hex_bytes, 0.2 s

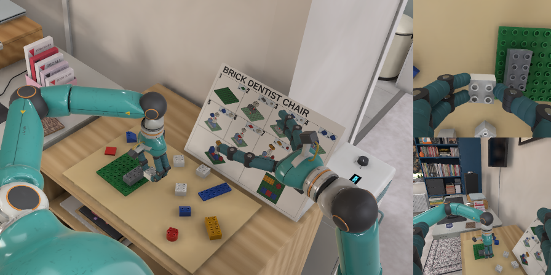R 153 638 729, -61 7 79, 79 -3 62, 126, tips 0 -75 146, 12 74 147, -12 74 147. L -57 1064 1029, 0 100 0, -74 1 67, 25, tips 0 21 144, 12 -21 146, -12 -21 146. Base. Camera 1140, 6 67 74, 100 -9 0

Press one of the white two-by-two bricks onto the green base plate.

8008008008008008000008008008008008008008008008008D7A267F1800800800EA7800800800800800800800800800800800800
